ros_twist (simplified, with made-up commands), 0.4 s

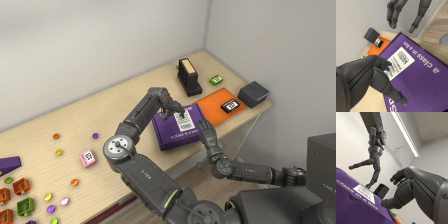R 487 128 122, 86 20 -48, 47 10 88, 52, tips 12 7 104, 18 72 105, 4 72 105, -11 71 103, -23 75 92. L 576 236 99, 4 15 -99, -25 96 14, 81, tips 13 11 103, 18 -89 104, 1 -81 107, -11 -90 102, -23 -87 86. Base. Camera 16 292 865, 62 -3 -79, -7 -100 -2

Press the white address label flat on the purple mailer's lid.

right_twist: {linear: {x: 0.086, y: -0.206, z: 0.045}, angular: {x: -0.01, y: 0.10, z: 0.01}}
right_gripper: {position: 0.061}
right_thumb: {thumb_x: 0.000, thumb_y: 0.000, thumb_z: 0.000}
right_index: {index_x: 0.000, index_y: 0.000, index_z: 0.000}
right_middle: {middle_x: 0.000, middle_y: 0.000, middle_z: 0.000}
right_ring: {ring_x: 0.000, ring_y: 0.004, ring_z: -0.001}
right_little: {little_x: 0.000, little_y: 0.000, little_z: 0.000}
left_twist: {linear: {x: -0.040, y: -0.010, z: -0.037}, angular: {x: 0.00, y: 0.00, z: 0.00}}
left_gripper: {position: 0.081}
left_thumb: {thumb_x: 0.000, thumb_y: 0.000, thumb_z: 0.000}
left_index: {index_x: 0.000, index_y: 0.000, index_z: 0.000}
left_middle: {middle_x: 0.002, middle_y: -0.008, middle_z: -0.002}
left_ring: {ring_x: 0.000, ring_y: 0.000, ring_z: 0.000}
left_little: {little_x: 0.000, little_y: 0.000, little_z: 0.000}
cmd_vel: {linear: {x: 0.000, y: 0.000}, angular: {z: 0.000}}
